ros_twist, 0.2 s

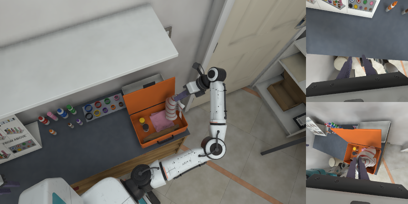R 239 -619 338, 33 43 -84, -16 -85 -50, 9. L 456 288 193, -3 -8 -100, -5 -100 8, 40. Base. Camera -13 -242 1281, 31 -26 -91, -65 -76 -1

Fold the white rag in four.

right_twist: {linear: {x: -0.018, y: 0.074, z: 0.146}, angular: {x: 0.16, y: 0.00, z: 0.03}}
right_gripper: {position: 0.007}
left_twist: {linear: {x: 0.000, y: 0.000, z: 0.000}, angular: {x: 0.00, y: 0.00, z: 0.00}}
left_gripper: {position: 0.040}
cmd_vel: {linear: {x: 0.000, y: 0.000}, angular: {z: 0.00}}
